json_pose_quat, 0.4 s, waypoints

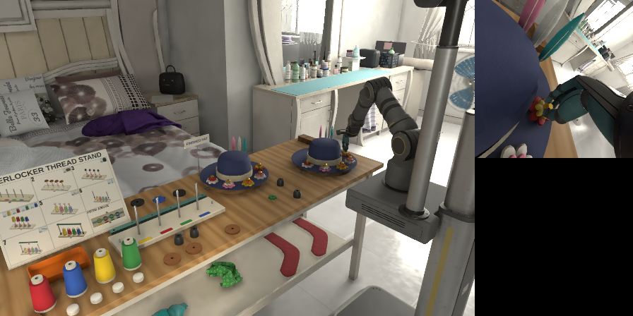R 527 -307 65, 0 0 -100, 72 -70 0, 9, tips 12 26 104, 20 48 105, 4 48 105. Base. Camera -484 1195 784, 72 -56 -40, -62 -78 -2
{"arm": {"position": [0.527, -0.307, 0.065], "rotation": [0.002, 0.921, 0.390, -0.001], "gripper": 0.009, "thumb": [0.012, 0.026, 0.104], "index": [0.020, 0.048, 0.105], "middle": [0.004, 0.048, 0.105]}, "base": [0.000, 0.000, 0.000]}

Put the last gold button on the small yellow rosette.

{"arm": {"position": [0.527, -0.308, 0.058], "gripper": 0.000, "thumb": [0.014, 0.039, 0.101], "index": [0.018, 0.041, 0.103], "middle": [0.004, 0.042, 0.102]}}
